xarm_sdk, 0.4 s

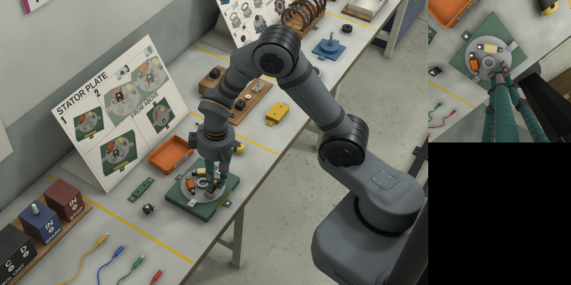R 505 109 79, 0 0 -100, 14 -99 0, 26. Base. Camera -126 826 1274, 45 -51 -73, -74 -67 1
arm.set_servo_cartesian([505.3, 108.8, 79.4, -179.9, -0.3, 8.2])
arm.set_gripper_position(174)
base.move(0.0, 0.0, 0.0)

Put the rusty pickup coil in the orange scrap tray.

arm.set_servo_cartesian([534.3, 105.5, 109.3, -179.6, -0.4, 7.3])
arm.set_gripper_position(109)
